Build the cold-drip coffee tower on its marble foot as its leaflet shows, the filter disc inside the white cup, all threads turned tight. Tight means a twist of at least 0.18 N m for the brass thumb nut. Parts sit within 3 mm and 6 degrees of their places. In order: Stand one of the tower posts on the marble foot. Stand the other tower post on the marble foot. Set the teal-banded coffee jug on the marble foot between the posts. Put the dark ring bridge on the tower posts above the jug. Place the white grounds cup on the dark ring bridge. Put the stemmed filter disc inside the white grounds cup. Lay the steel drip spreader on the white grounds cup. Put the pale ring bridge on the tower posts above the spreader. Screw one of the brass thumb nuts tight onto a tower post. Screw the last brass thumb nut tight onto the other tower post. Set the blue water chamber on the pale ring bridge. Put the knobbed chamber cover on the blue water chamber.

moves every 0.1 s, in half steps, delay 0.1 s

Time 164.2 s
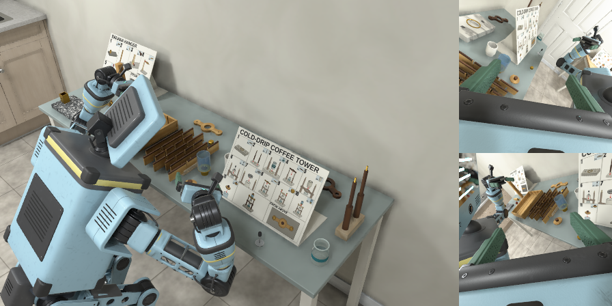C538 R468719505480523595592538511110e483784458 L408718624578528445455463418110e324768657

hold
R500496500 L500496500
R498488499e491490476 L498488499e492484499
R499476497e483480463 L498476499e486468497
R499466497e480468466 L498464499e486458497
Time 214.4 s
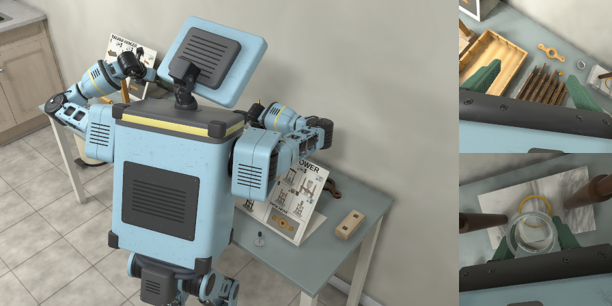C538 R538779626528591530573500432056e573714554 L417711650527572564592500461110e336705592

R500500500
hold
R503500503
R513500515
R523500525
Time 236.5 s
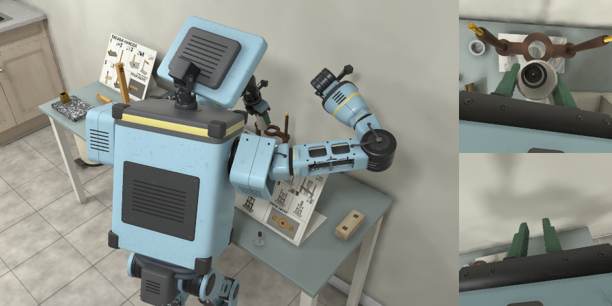C538 R604702588553566553571500429024e600683489 L531744622533591524559500419051e439719609

hold
L503500503
L516502512
L531504523
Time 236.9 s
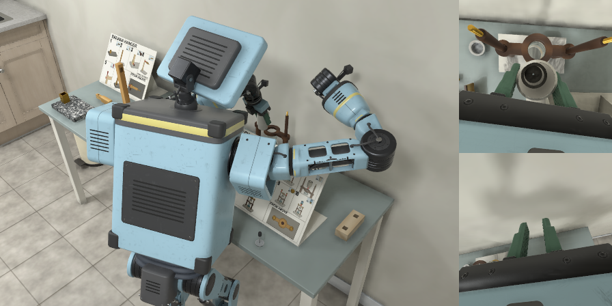C538 R604702588553566553571500429024e600683489 L533744623533591524559500419051e441718608

L544506531
L548510535
L534520526
L516526512
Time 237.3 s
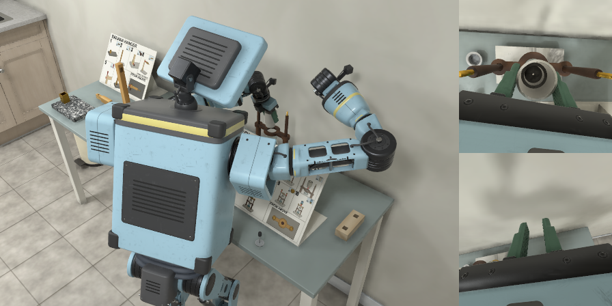C538 R604702588553566553570500429024e600683489 L542747630532592524559500419051e449714604

L505526503
L501518501
L500508500
hold
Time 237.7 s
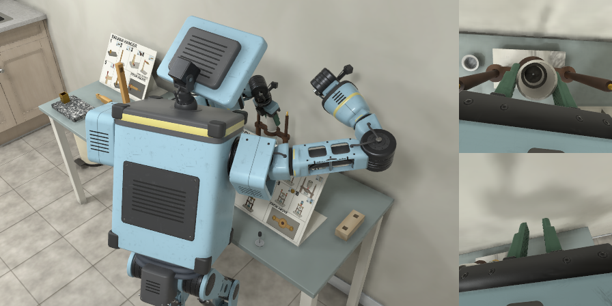C538 R604702588553566553571500429024e600683489 L542751630533591524559500419051e449715603

L500500500
hold
L500500500
L500504500
L500508500
L500510500
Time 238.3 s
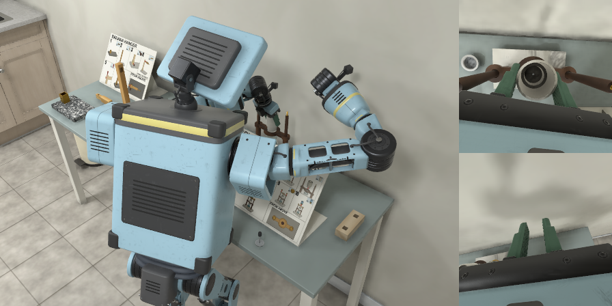C538 R604702588553566553571500429024e600683489 L542752630533591524559500419051e449716603

L500510500
L500510500
L500510500
L500510500
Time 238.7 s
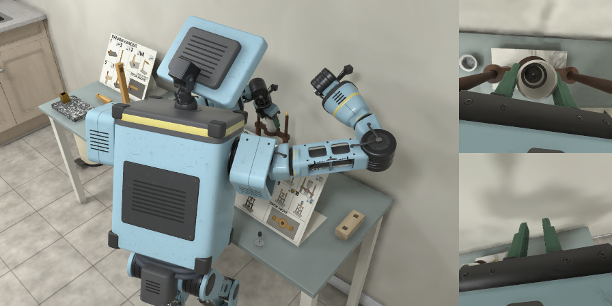C538 R604702588553566553571500429024e600683489 L542754630533591524559500419051e449717603

L500510500
L500510500
L500510500
L500510500
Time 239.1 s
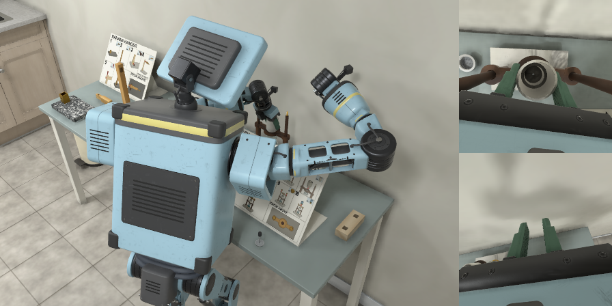C538 R604702588553566553571500429024e600683489 L543756630533591524559500419051e449718602

L500510500
hold
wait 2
L500500500
hold
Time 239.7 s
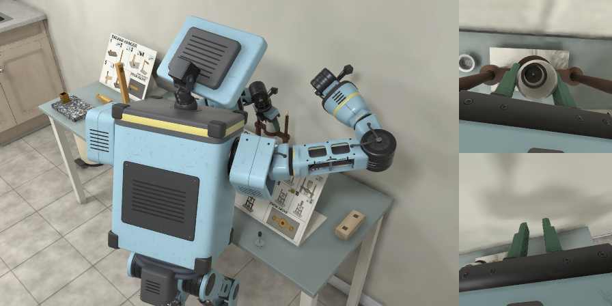C538 R604702588553566553571500429024e600683489 L543757630533591524559500419051e449718602

hold
hold
L500500500500500500517
hold
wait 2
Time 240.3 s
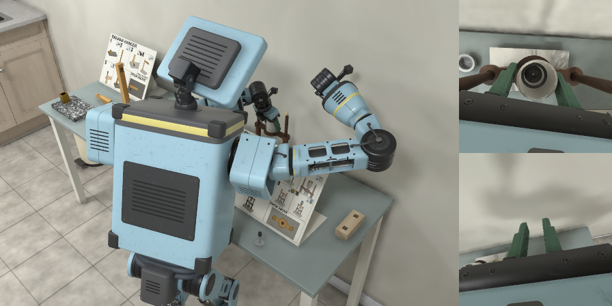C538 R604702588553566553571500429024e600683489 L542757630533591524559500419068e449718602

R494506500499498501516 L497492497
R480522499494494505500 L491472492
R462538499490492509500 L481448488
R441552499487490512500 L473428484
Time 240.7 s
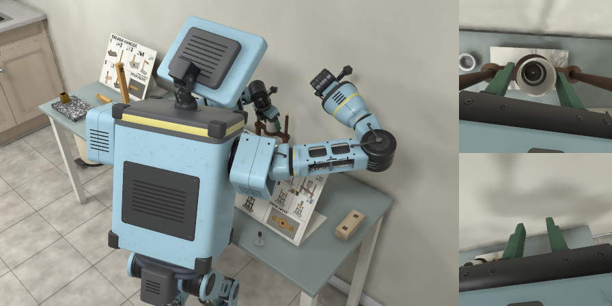C538 R601705588550569552572500431040e600683490 L541753629533591524559500419068e447717604

R428558497485490513500 L460426482501496499500
R424556496487492512500 L434446484506490495500
R427550496488494511500 L411468488508486491500
R436538498491494508500e495488531 L401484492508486491500
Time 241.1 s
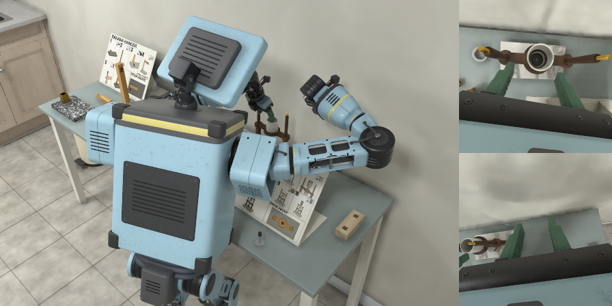C538 R586717587540578548577500436040e600683495 L530740625534589529563501422068e434717612

R455526500494496505500 L398492497508484491500
R477512499 L399492504509482492500e411532518
L399490513509482492500e410518516
L398486521507482493500e403490520
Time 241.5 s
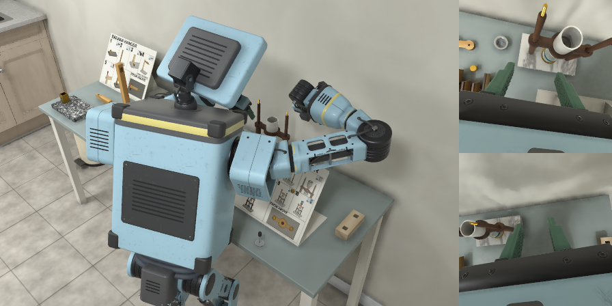C538 R577722587536581546578500438040e600682498 L507737626537584539572500431068e414723616

L398482530506482495500e404484516
L399480534507482496500e409490506
L402482537506482497500
L404478540506482497500
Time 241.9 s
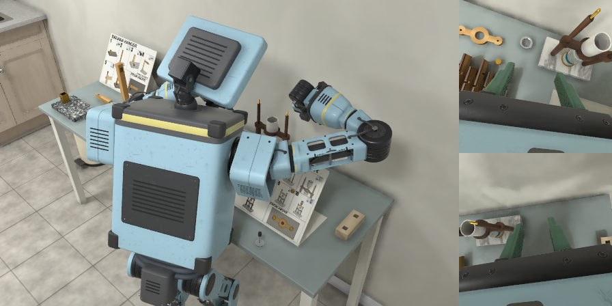C538 R577721587536581546578500438040e600681498 L485733632535580549581501441068e394720618

L406478541506482497500
L404476543506482497500
R500500500 L405478544506484497500
L407476546506484497500
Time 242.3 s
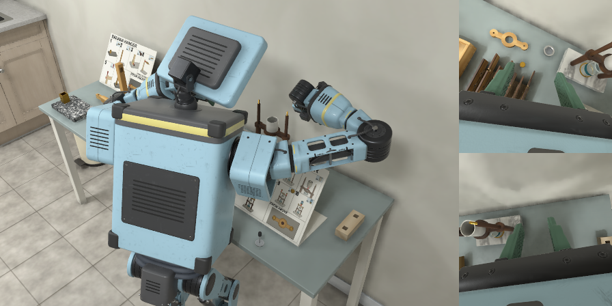C538 R578721587536581546578500438040e600681498 L465728642530577557588501453068e375718615

L405474544504482499500
L405476544504482499500
L405476544504480499500
L404476543504480499500
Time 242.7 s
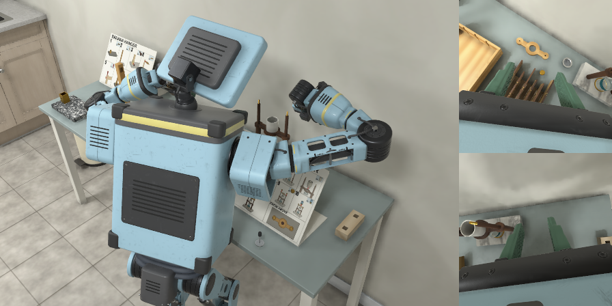C538 R578721587536581546578500438040e600681498 L444723652523574563594501465068e360715609

L404474540504480499500
L404476540504478499500
L403476538504476499500e447472464
L403474536503476500500
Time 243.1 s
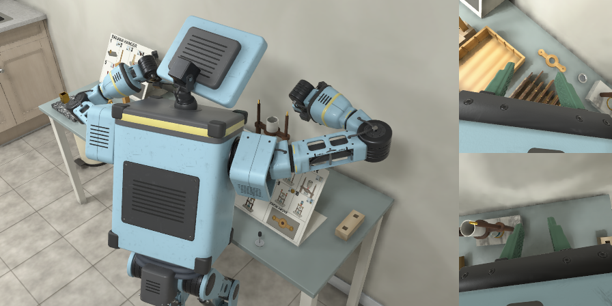C538 R578721587536581546578500438040e600681498 L423717661513572568598500480068e347710602

L402474534503476500500
L402478531503476500500
L406478527501474501500
L424482520500478500500
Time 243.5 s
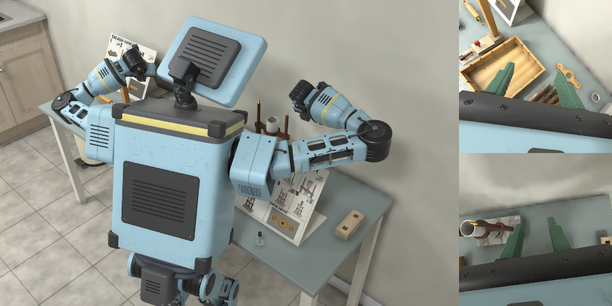C538 R578721587536581546578500438040e600681498 L401712668501571571600500498068e339705595

L447486515500484500500
L473492508
hold
hold
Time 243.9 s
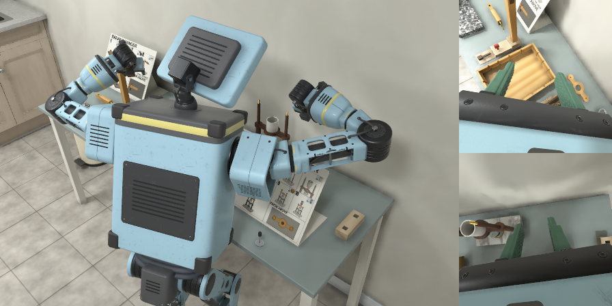C538 R578721587536581546578500438040e600681498 L392710671494571570600501508068e337704593

hold
L501502499500498500500
B498500498
L500500500 B491502489
B480505473
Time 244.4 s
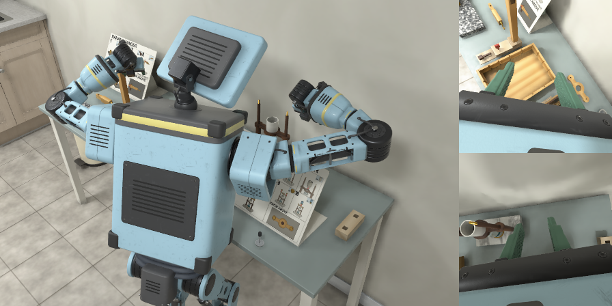C538 R578722587536581545578500437040e599681495 L393710671494571570600501508068e337704593

R497498494500500500500 B468509457
B458512445
B451514437
B449515433
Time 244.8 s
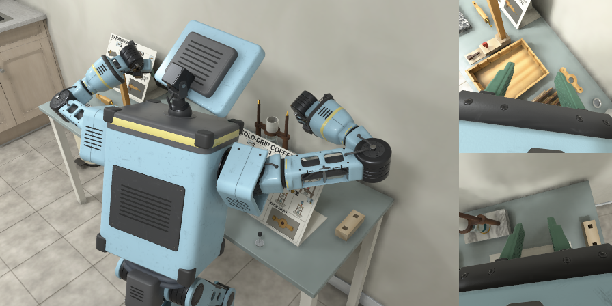C538 R579722556542581540569500427040e585681459 L407710665503571570600501495068e342704597

B450515434
B455513440
B462511449
B472508463
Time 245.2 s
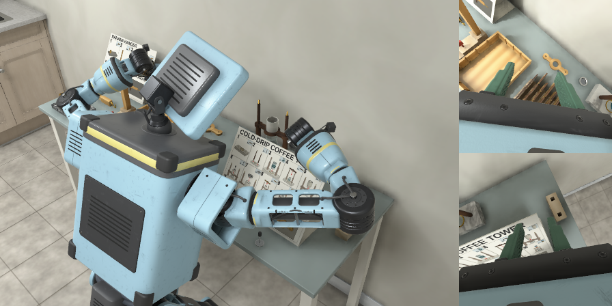C538 R572721514549581531553500415040e561681419 L424709654517571568597501476068e348704600

B484504479
hold
hold
hold
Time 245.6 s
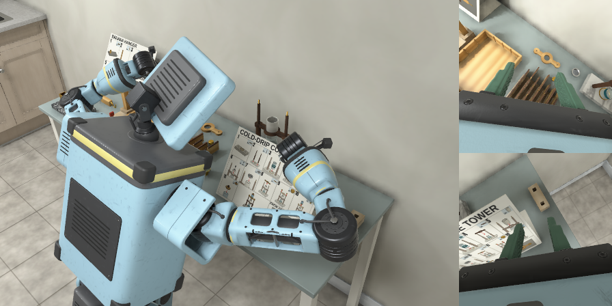C538 R569721502551581528549500413040e556681412 L429710651521571567595501470068e349704600

hold
hold
hold
hold
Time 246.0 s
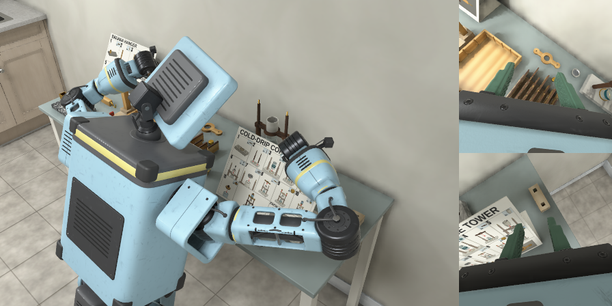C538 R569721503551581528549500413040e556681412 L429710651520571567595501470068e349704600

hold
hold
hold
R485518504498496504500
